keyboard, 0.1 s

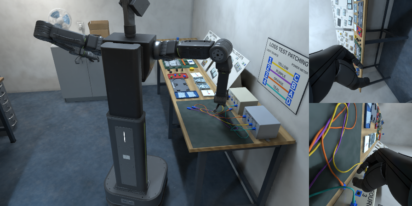R 437 780 1263, 66 69 29, -41 0 91, 4, tips 14 28 103, 14 51 103, 6 37 61, -8 34 55, -18 33 49. L -451 618 1638, -1 69 72, -100 0 -1, 13, tips 12 -22 104, 13 -58 106, 5 -37 62, -8 -34 56, -18 -33 50. Base. Camera 836, -1 52 86, 100 1 0

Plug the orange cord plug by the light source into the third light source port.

R> d3 f4 w6 e4 z9
